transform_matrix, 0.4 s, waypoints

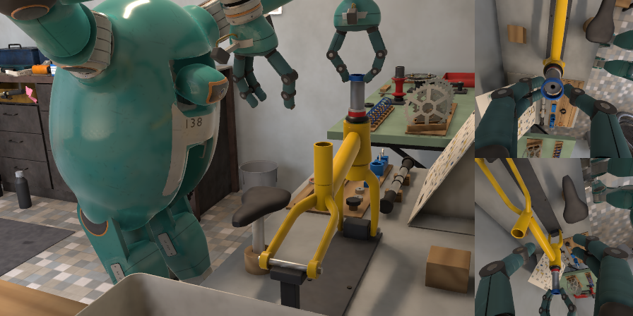R 384 -146 361, 12 33 -94, -94 34 0, 58, tips 0 -38 145, 12 37 147, -12 37 147. L 469 83 369, 1 -1 -100, -100 -10 -1, 27, tips 0 22 145, 12 -22 146, -12 -22 147. Base. Camera 743 -920 522, -47 83 -30, 88 47 -6
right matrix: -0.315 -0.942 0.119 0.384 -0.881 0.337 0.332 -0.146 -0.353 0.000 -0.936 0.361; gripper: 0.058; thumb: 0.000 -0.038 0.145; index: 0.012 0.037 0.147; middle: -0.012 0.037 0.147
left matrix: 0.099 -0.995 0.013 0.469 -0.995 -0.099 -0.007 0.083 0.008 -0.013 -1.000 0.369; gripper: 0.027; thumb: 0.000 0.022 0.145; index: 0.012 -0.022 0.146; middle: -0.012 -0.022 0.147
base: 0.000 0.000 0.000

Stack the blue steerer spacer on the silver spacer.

right matrix: -0.316 -0.941 0.118 0.384 -0.881 0.337 0.332 -0.146 -0.352 0.001 -0.936 0.361; thumb: 0.000 -0.037 0.145
left matrix: 0.099 -0.995 0.013 0.469 -0.995 -0.100 -0.007 0.083 0.008 -0.012 -1.000 0.335; gripper: 0.012; thumb: 0.000 0.003 0.138; index: 0.012 -0.007 0.141; middle: -0.012 -0.006 0.142
